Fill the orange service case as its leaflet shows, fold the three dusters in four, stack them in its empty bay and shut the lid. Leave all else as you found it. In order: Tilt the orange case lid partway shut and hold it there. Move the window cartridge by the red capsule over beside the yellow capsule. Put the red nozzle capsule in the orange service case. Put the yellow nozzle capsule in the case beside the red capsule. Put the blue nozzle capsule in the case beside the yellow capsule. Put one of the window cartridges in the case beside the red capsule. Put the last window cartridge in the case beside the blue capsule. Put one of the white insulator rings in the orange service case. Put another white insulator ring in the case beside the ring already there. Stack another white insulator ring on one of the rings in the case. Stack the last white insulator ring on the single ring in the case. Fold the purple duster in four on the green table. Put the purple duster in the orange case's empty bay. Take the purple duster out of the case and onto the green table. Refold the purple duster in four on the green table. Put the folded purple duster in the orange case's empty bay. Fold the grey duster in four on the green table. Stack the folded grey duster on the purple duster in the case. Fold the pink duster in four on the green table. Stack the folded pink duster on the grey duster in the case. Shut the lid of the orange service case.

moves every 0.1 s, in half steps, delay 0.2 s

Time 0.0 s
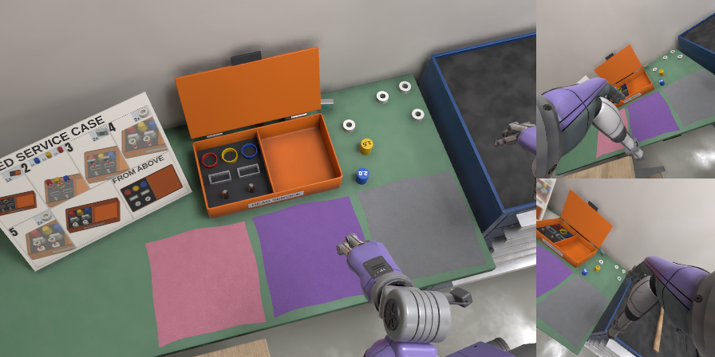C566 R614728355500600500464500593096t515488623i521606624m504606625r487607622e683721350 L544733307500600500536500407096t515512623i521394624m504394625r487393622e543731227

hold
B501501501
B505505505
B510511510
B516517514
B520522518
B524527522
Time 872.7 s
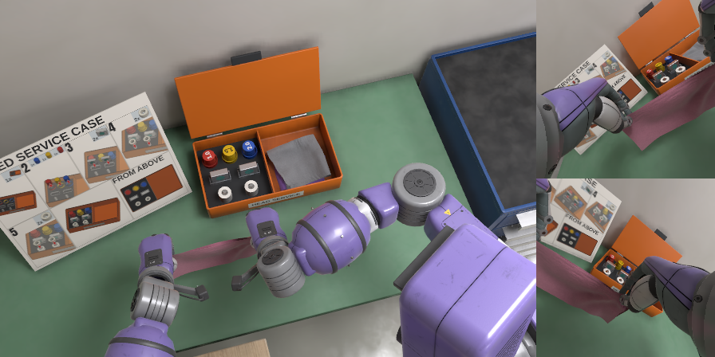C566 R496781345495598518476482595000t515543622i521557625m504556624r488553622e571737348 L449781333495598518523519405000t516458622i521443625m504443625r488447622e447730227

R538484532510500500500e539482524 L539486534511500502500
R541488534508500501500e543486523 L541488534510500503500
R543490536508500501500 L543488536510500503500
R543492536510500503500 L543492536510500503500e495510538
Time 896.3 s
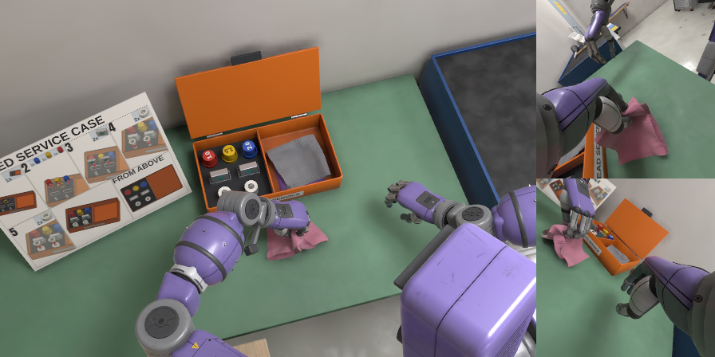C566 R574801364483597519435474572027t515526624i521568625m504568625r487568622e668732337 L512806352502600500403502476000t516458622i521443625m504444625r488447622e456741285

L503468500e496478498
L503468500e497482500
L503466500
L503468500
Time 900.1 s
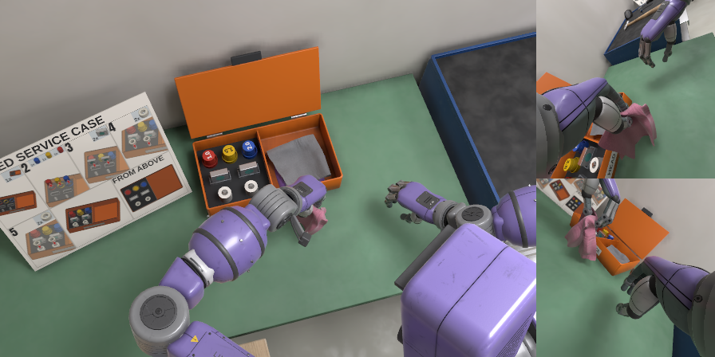C566 R574801364483597519435474572027t515526624i521568625m504568625r487568622e668732337 L523790361501600501438502421000t516458622i521443625m504444624r488447622e457727289

L513500522500470500500e513496522
L511500526500470500500
L509498530501474502500
L504502534500482500500
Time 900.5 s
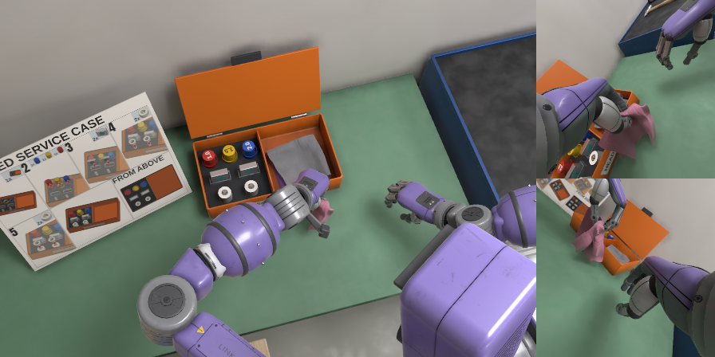C566 R574801364483597519435474572027t515526624i521568625m504568625r487568622e668732337 L526790366501600501457502410000t516458622i521443625m504444624r488447622e461727294

L500502534500490500500
R500500500 L497502534500492500500
L497502534501494502500
L495502528502494499500
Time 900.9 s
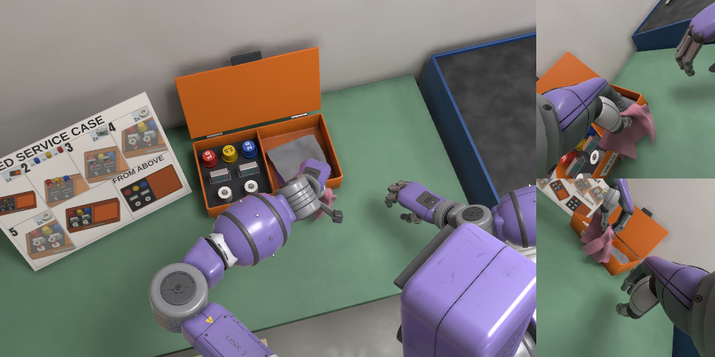C566 R574801364483597519435474572027t515526624i521568625m504568625r487568622e668732337 L526790373501600501468501405000t515458622i521443625m504444624r488447622e465728299

L496502522502494499500
L494502519500494500500
L495500518501494502500
L495500518501494502500
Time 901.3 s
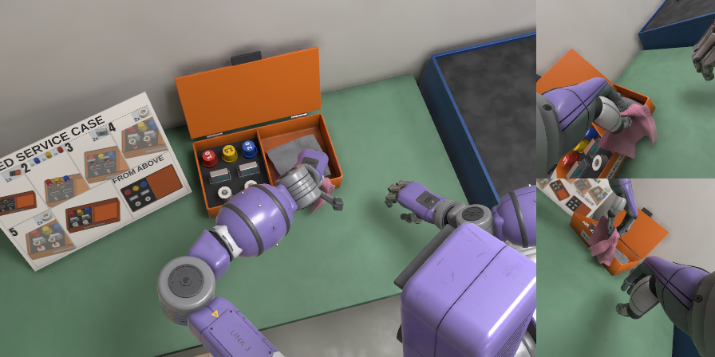C566 R574801364483597519435474572027t515526624i521568625m504568625r487568622e668732337 L525791379501600502473502404000t515458622i521443625m504444624r488447622e467729301

L495502518500494500500
L496502512
hold
hold
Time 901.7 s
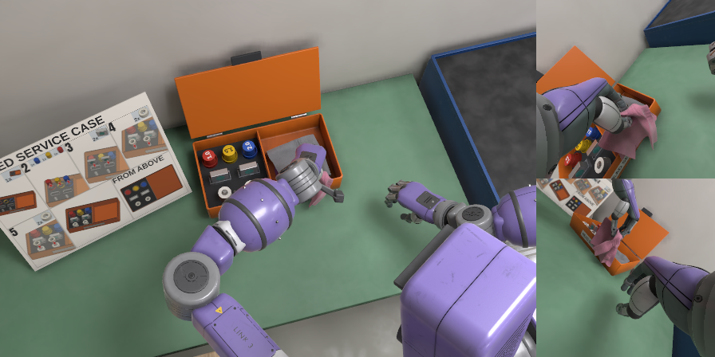C566 R574801364483597519435474572027t515526624i521568625m504568625r487568622e668732337 L524791382500600502477502403000t515458622i521443625m504444624r488447622e469729303

hold
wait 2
L497502510500492500500
L492504520502486499500e513498511
L491504526503484500500
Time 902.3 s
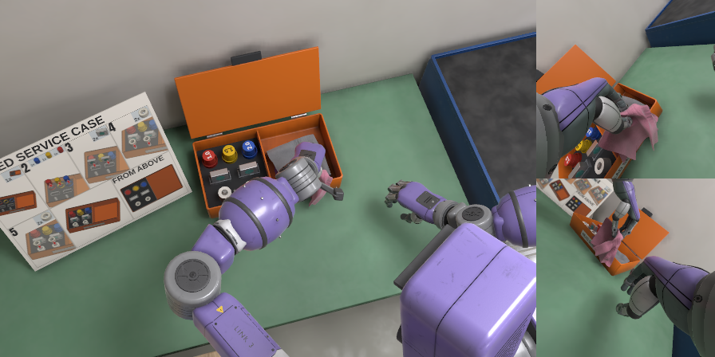C566 R574801364483597519435474572027t515526624i521568625m504568625r487568622e668732337 L524791383500600502479502402000t515458622i521443625m504444624r488447622e469729303

L491504526503484500500
L491508526500484500500
L491506526500484500500
L493508525503484500500
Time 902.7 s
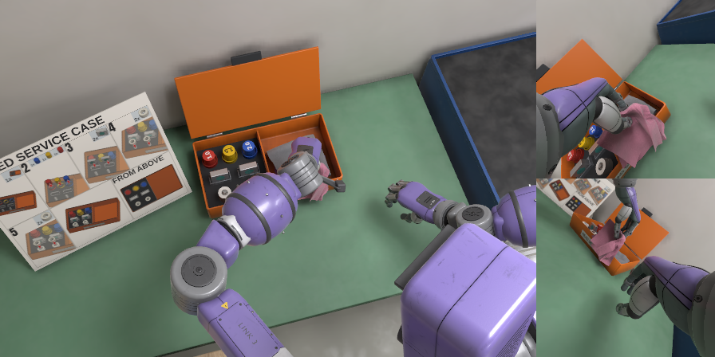C566 R574801364483597519435474572027t515526624i521568625m504568625r487568622e668732337 L523792388500600503489503401000t515458622i521443625m504444625r488447622e472730306

L493510525503484500500
L492514523500484500500
L493514522500486500500
L493516522500486500500
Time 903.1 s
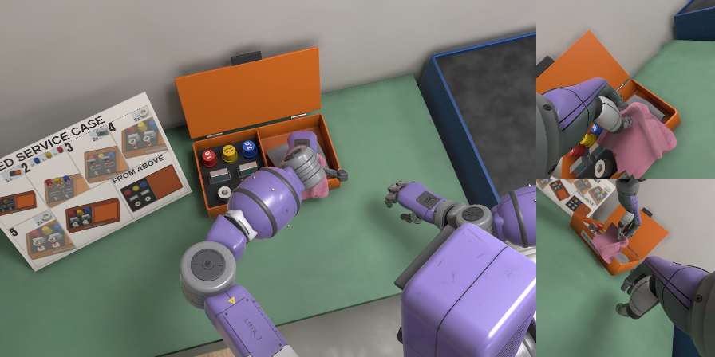C566 R574801364483597519435474572027t515526624i521568625m504568625r487568622e668732337 L521794393500600504501504400000t515458622i521443625m504444625r488447622e476732309

L493516522501488502500
L493516522501488502500
L494514519500488500500
L496510512
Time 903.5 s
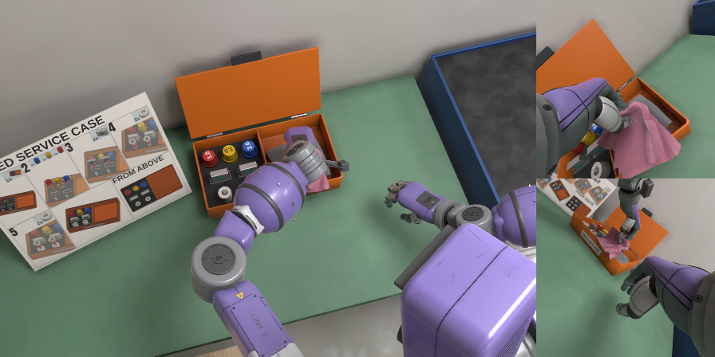C566 R574801364483597519435474572027t515526624i521568625m504568625r487568622e668732337 L519798399499600503511504401000t515458622i521443625m504444624r488447622e480734312

L500504503500496500500
hold
L500498500
hold
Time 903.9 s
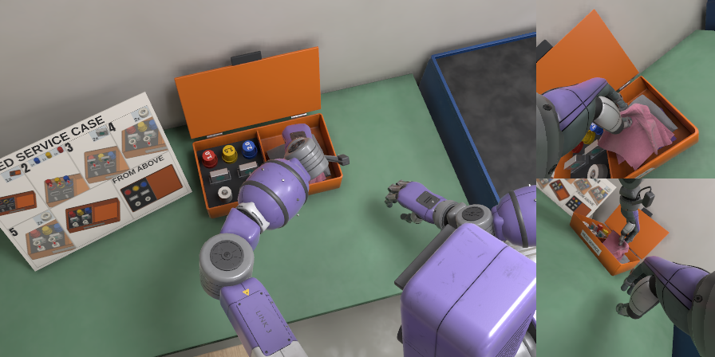C566 R574801364483597519435474572027t515526624i521568625m504568625r487568622e668732337 L519799400500600503516503401000t515458622i521443625m504444624r488447622e482735313

hold
L500500500
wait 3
L497508507500498500500
L495516513500496500500
L495518518500494500500
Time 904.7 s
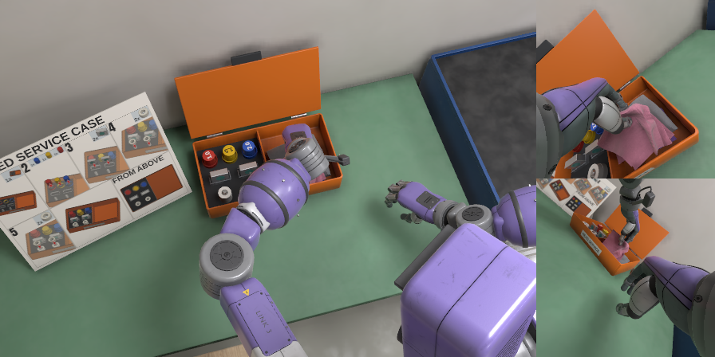C566 R574801364483597519435474572027t515526624i521568625m504568625r487568622e668732337 L518799401499600503516503401000t515458622i521443625m504444625r488447622e482736313

L495516518497494500500
L494518516497494500500
L497518517497494500500
L495518518497494500500
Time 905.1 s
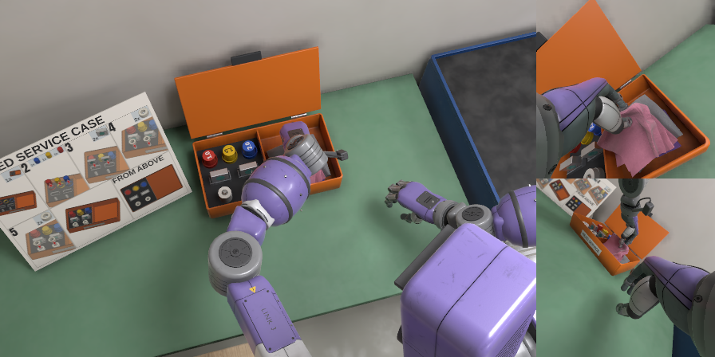C566 R574801364483597519435474572027t515526624i521568625m504568625r487568622e668732337 L517803404500600502520502402000t515458622i521443625m504444625r488447622e486738315

L497518520496496498500
L494518519494498499500
L495516518494498499500
L495516518493498500500
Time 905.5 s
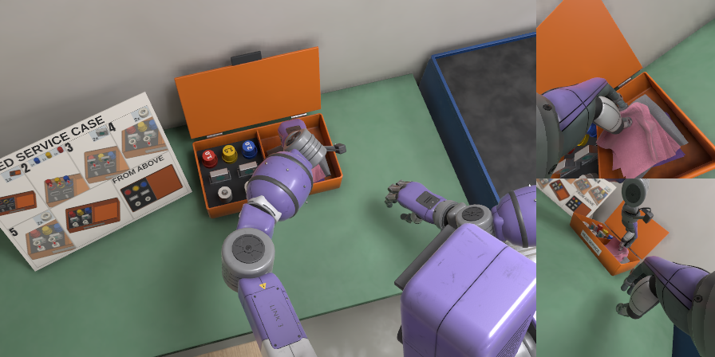C566 R574801364483597519435474572027t515526624i521568625m504568625r487568622e668732337 L516807408501600498523498403000t515458622i521443625m504444625r488447622e492741317

L495518518492500499500
L498510511
hold
hold
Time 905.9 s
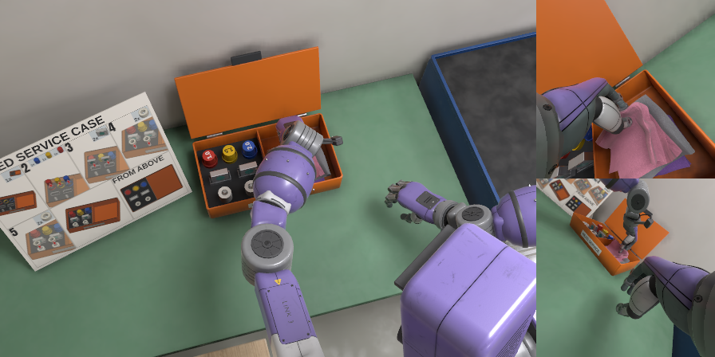C566 R574801364483597519435474572027t515526624i521568625m504568625r487568622e668732337 L516810411502600493523493403000t515458622i521443625m504444625r488447622e500743320

hold
L500500503503500500500
L498498504t501495498i500504498m501500499r500497500
L495496503506502501500t500506501i500496500m500494501r500491500
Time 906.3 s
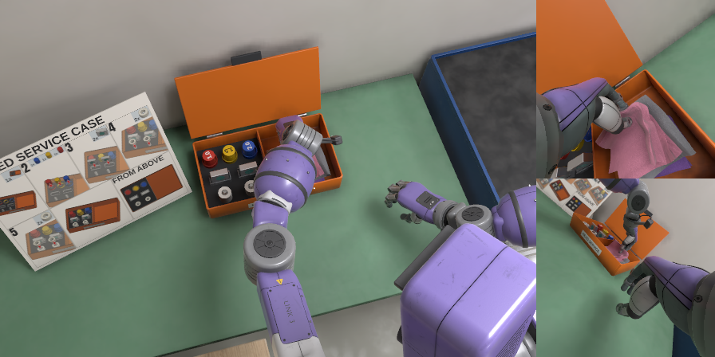C566 R574801364483597519435474572027t515526624i521568625m504568625r487568622e668732337 L516810411501600494523494403000t515458622i521443625m504444625r488447622e500743320

L492494506510504503500t500514502i500490501m500489501r500490499e482492495
L490494507512504504500t499516502i500489501m500490501r500491499e479492495
L491494509514506502500m500494500r500492500e478494493
L490492510514506502500t500504500i500498500
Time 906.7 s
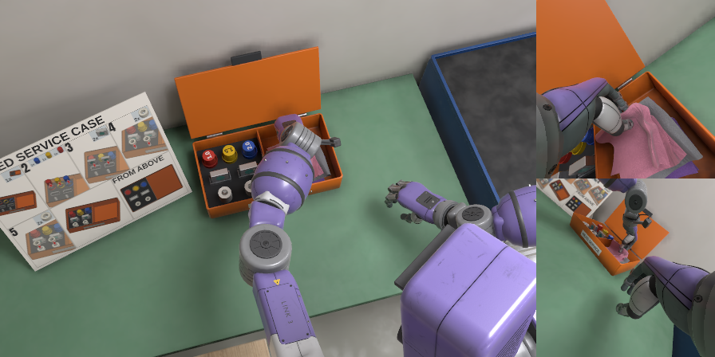C566 R574801364483597519435474572027t515526624i521568625m504568625r487568622e668732337 L514809413500600501521501402023t515471624i521434626m504433625r488436621e497742319

L490492510514506502500
L490490510511506502500
L491490509508506501500
L491484509508506501500
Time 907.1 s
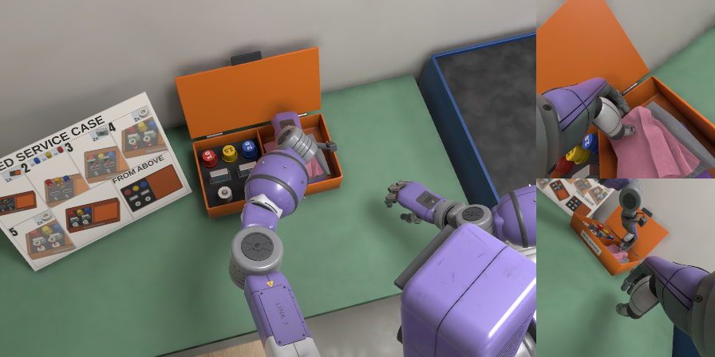C566 R574801364483597519435474572027t515526624i521568625m504568625r487568622e668732337 L512808415498600509517510402026t515473624i521433625m504433625r488432621e493742318

L493482507507504500500
L496478505506502501500
L500474503
L500468500503500500500
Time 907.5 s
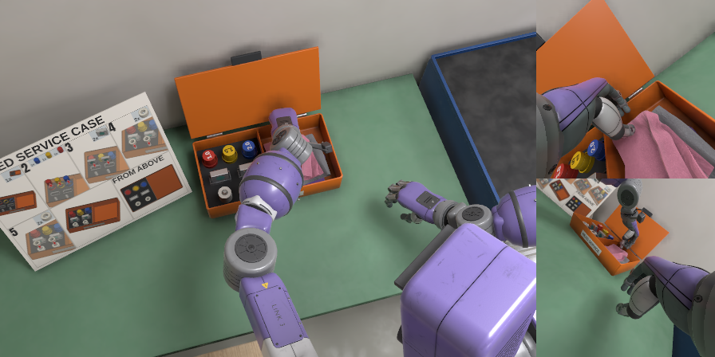C566 R574801364483597519435474572027t515526624i521568625m504568625r487568622e668732337 L511804417498599515514515402026t515473624i521433625m504433625r488432621e491741317

L502464499
L504458495497500500500
L510454490
L516454481494500499500
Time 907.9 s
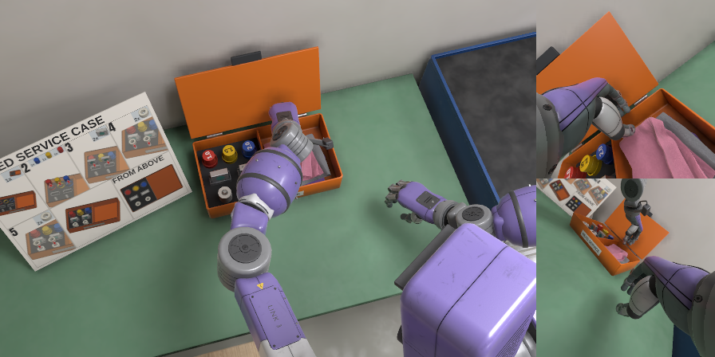C566 R574801364483597519435474572027t515526624i521568625m504568625r487568622e668732337 L511796416498599515514515402026t515473624i521433625m504433625r488432621e489737316

L517456476494500499500e481464494
L513472481
hold
hold
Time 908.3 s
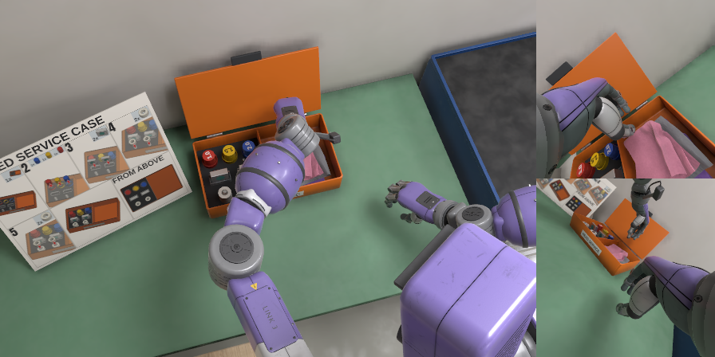C566 R574801364483597519435474572027t515526624i521568625m504568625r487568622e668732337 L514788412498599513514513402026t515473624i521433625m504432625r488432621e485731315

hold
L500516490t500498500i500503500m500503500r500502500
L499532478t500492500i500505500m500508500r500508500
L497542475502500499500t500491500i500506500m500505500r500510500
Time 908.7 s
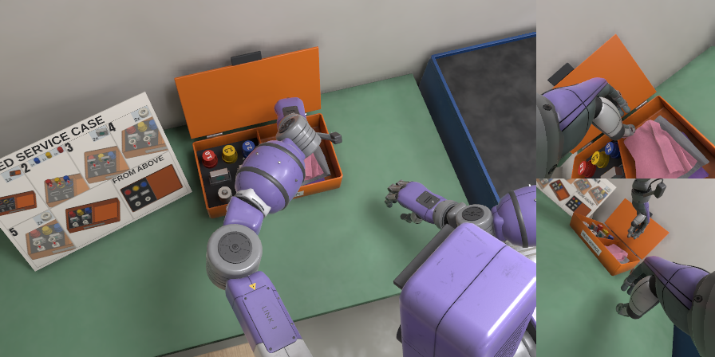C566 R574801364483597519435474572027t515526624i521568625m504568625r487568622e668732337 L514788412498599512514512402025t515473624i521433626m504433625r488432621e485731315

L497540475503500500500t500496500i500506500m500505500r500505500
L499540474t500497500i500505500m500504500r500503500
L498538477i500502500m500501500
L499542478t500494498i500504498m500502499
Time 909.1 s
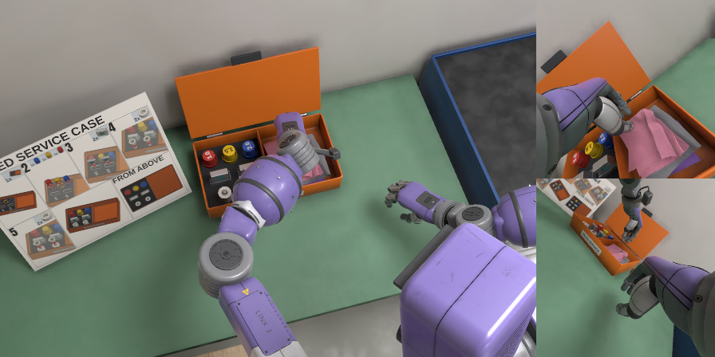C566 R574801364483597519435474572027t515526624i521568625m504568625r487568622e668732337 L514797406498599514514514402010t515466624i521441626m504440625r488440622e480735312

L499542481t500501500i500501500m500501500r500501500e493518490
L501544484t500498499i500503499e498518494
L502542489t501495498i500504499m500502499e502520496
L503534493t500501501i500499500m500501500e503520498
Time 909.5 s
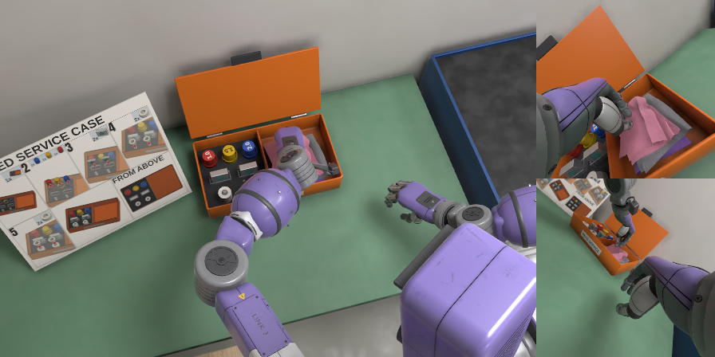C566 R574801364483597519435474572027t515526624i521568625m504568625r487568622e668732337 L514806402498599514514514402006t515464623i521443625m504442625r488442622e479739310

L502518499t500501501i500499501e502512499
L500514500t500498500i500501500m500501500e503508500
L500514500t500501500i500499500m500500501e503508500
L501512502t500501501m500499500e504506499
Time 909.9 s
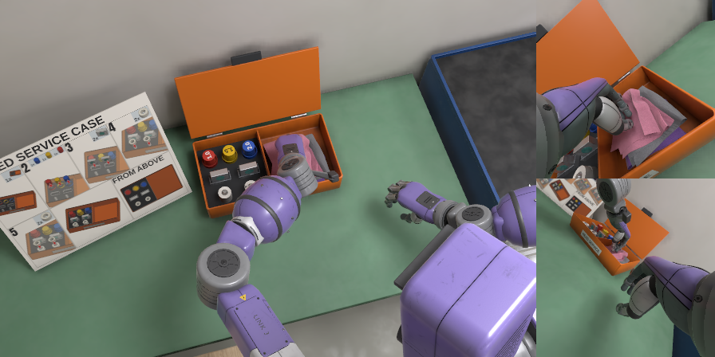C566 R574801364483597519435475572027t515526624i521568625m504568625r487568622e668732337 L514811401498599513514513402004t515463624i521444625m504443625r488442622e480743310

L503514500m500499500e504508499
L500508500i500499501e502504499
Le500502500
hold
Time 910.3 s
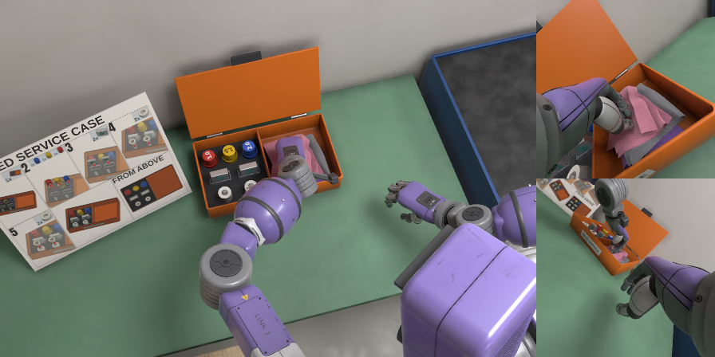C566 R574801364483597519435474572027t515526624i521568625m504568625r487568622e668732337 L514814401498599513514514402006t515464625i521443625m504442625r488442622e480744310

hold
L506502501
L512504504
L515504504
L515500504
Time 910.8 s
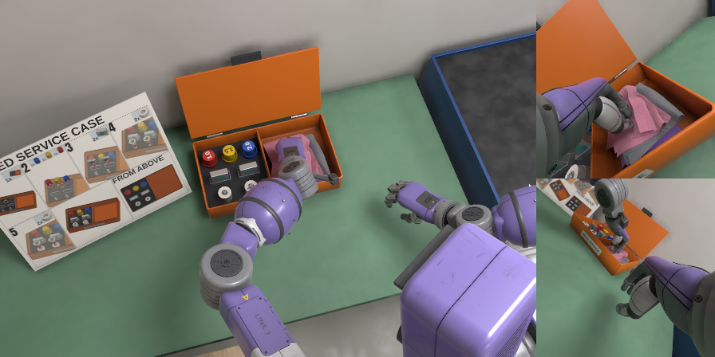C566 R574801364483597519435474572027t515526624i521568625m504568625r487568622e668732337 L516814402498599513514514402006t515464625i521443626m504442625r488442622e481744311

L512498504
L512498504
L514496502
L515494504
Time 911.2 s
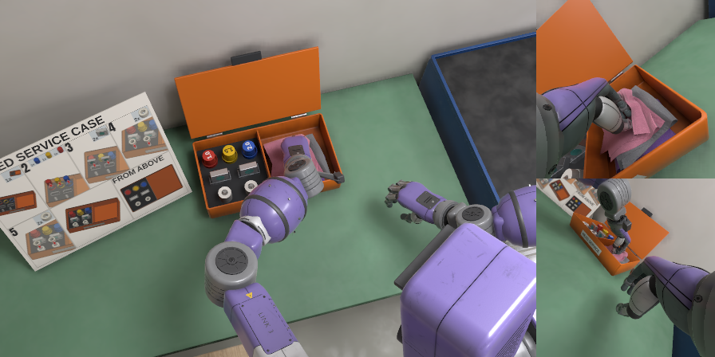C566 R574801364483597519435474572027t515526624i521568625m504568625r487568622e668732337 L518814402498599513514514402006t515464625i521443626m504442625r488442622e483745312

L515492504
L515492504
L515492504
L515494504
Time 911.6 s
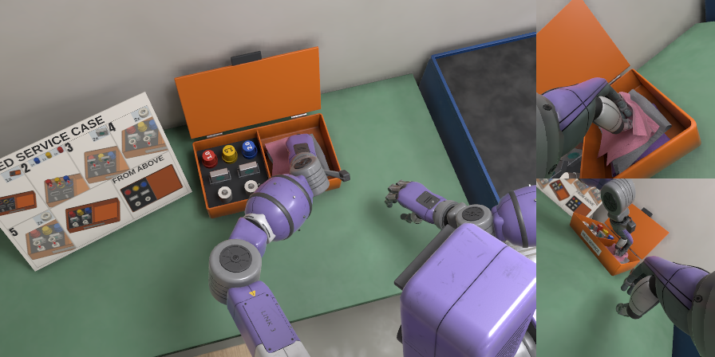C566 R574801364483597519435474572027t515526624i521568625m504568625r487568622e668732337 L522812403498599513514514402006t515464625i521443626m504442625r488442622e485744313

L510496503
hold
L500500500
hold
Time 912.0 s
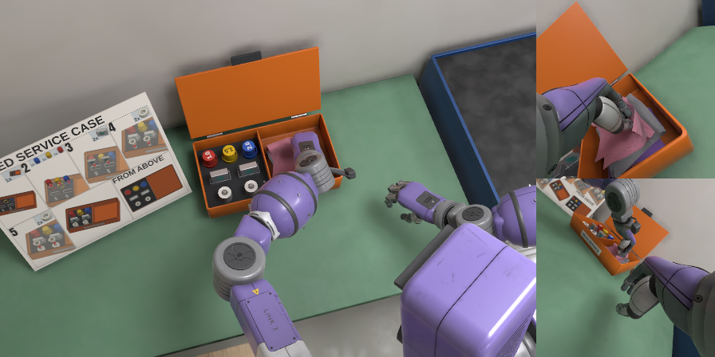C566 R574801364483597519435474572027t515526624i521568625m504568625r487568622e668732337 L523812404498599513514514402006t515464625i521443626m504442625r488442622e486744314

L502500499
L509500499
L513500498
L518502497
L519502496e508496504
L518504495
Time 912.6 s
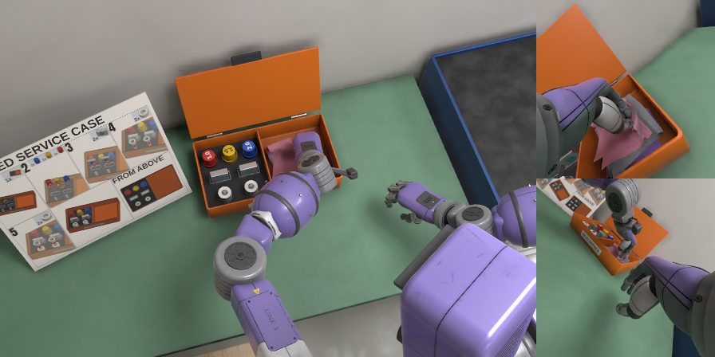C566 R574801364483597519435474572027t515526624i521568625m504568625r487568622e668732337 L526812403498599513514514402006t515464625i521443626m504442625r488442622e487745314

L518504495
L518504495
L519502496
L517502500
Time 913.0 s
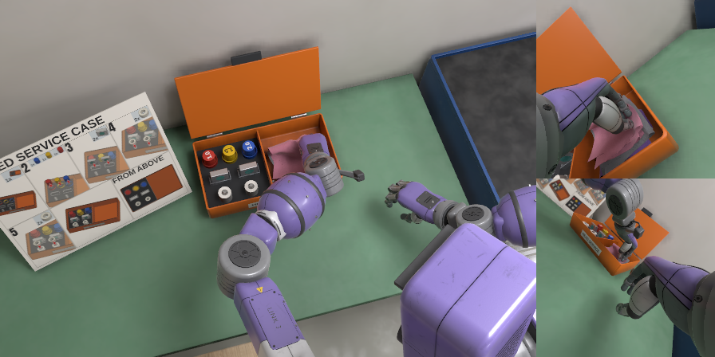C566 R574801364483597519435474572027t515526624i521568625m504568625r487568622e668732337 L529812402498599513514514402006t515464625i521443626m504442625r488442622e489745315

L516500501
L511492502
L506482501
L497470502
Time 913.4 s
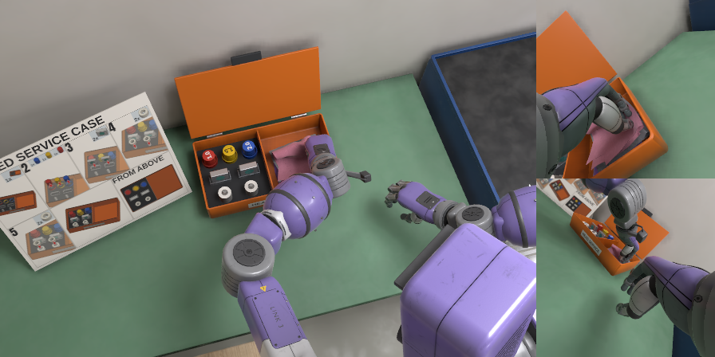C566 R574801364483597519435474572027t515526624i521568625m504568625r487568622e668732337 L533812402498599513514514402006t515464625i521443626m504442625r488442622e491745316

L491462504
L480450507e482466498
L474442508e479460495
L461436508e471460491
